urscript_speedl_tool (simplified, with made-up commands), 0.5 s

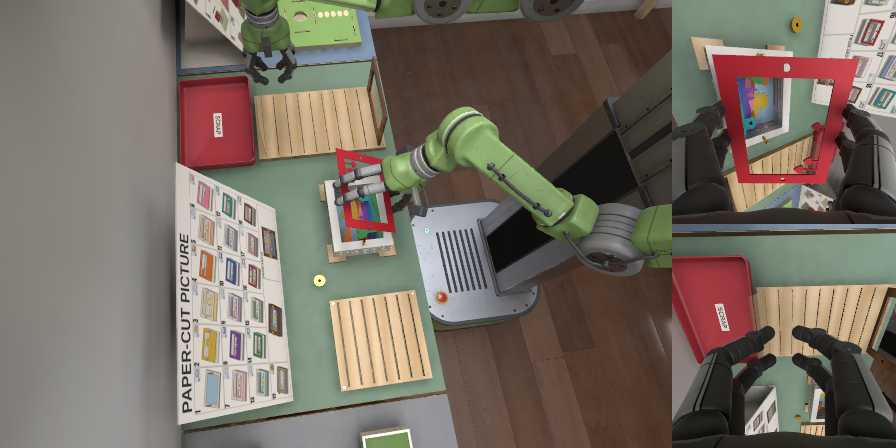R -102 767 632, 2 100 0, 99 -2 14, 19, tips 19 -17 147, 18 17 147, -18 17 147, -18 -18 147. L 102 799 353, -55 83 -7, -82 -55 -12, 124, tips 18 71 147, 18 -69 146, -18 -69 146, -18 70 146. Base. Camera 941, 4 94 34, 100 -5 0

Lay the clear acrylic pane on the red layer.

right: speedl(in_tool([0.044, -0.069, 0.022, 0.00, 0.00, 0.00]), a=5)
right: rq_move(218)
right: set_thumb([0.000, 0.000, 0.000])
right: set_index([0.000, 0.000, 0.000])
right: set_middle([0.000, 0.000, 0.000])
right: set_ring([0.000, 0.000, 0.000])
left: speedl(in_tool([0.013, -0.014, 0.048, 0.71, 0.00, -0.01]), a=5)
left: rq_move(34)
left: set_thumb([0.000, 0.000, 0.000])
left: set_index([0.000, 0.000, 0.000])
left: set_middle([0.000, 0.000, 0.000])
left: set_ring([0.000, 0.000, 0.000])
set_base([0.000, 0.000, 0.000])
